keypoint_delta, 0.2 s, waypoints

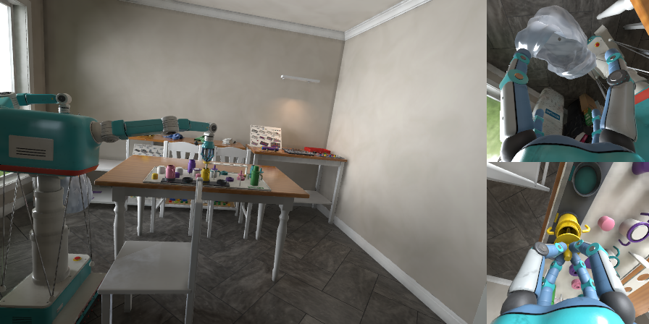R -204 337 1695, -1 100 -1, 23 1 97, 8, tips 0 -11 123, 11 0 122, 0 11 123, -11 0 123. L -1145 262 1697, 0 100 0, 100 0 10, 126, tips 0 73 123, 73 0 123, 0 -73 123, -73 0 123. Base. Camera 509, 2 19 98, 99 -12 0

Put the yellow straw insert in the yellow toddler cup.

R500520500501501508497501491t500506496i491500495m500491495r509500495 L500500500 B500500500
